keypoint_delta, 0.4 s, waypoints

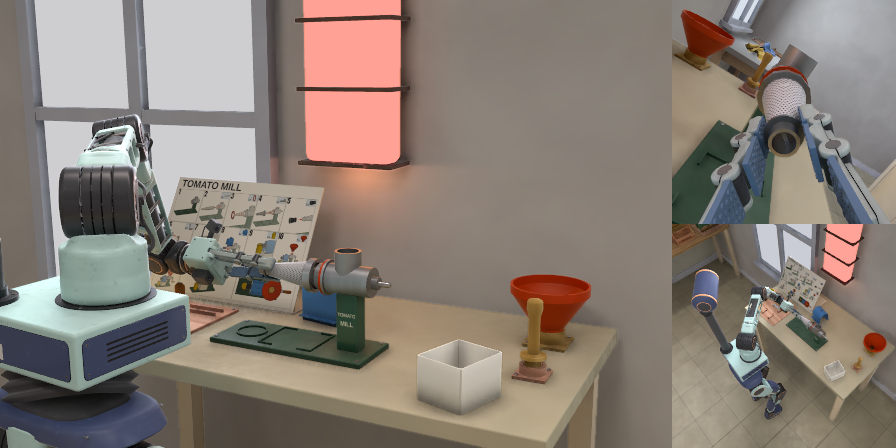R -143 427 1656, 88 0 -47, -32 -74 -60, 30. Base. Camera 573, 0 20 98, 100 1 0

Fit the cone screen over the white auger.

R506500498490478482510522518 B500500500
